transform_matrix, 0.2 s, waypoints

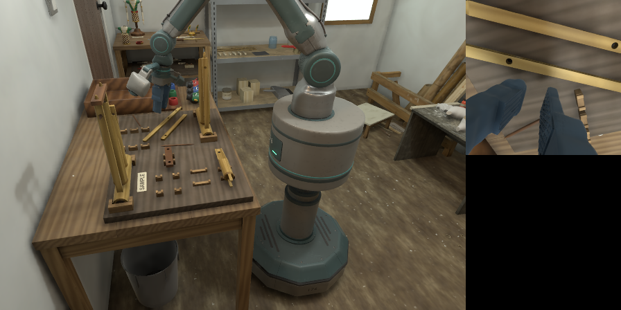R 601 -105 850, 19 -1 -98, 48 87 8, 20. Base. Camera 515 975 1356, -15 -81 -56, -98 18 2
matrix: -0.854 0.483 0.192 0.601 0.490 0.871 -0.013 -0.105 -0.174 0.083 -0.981 0.850; gripper: 0.020
base: 0.000 0.000 0.000

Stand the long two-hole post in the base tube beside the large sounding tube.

matrix: -0.961 0.155 0.227 0.599 0.194 0.968 0.159 -0.107 -0.195 0.197 -0.961 0.847
base: 0.001 -0.001 0.000
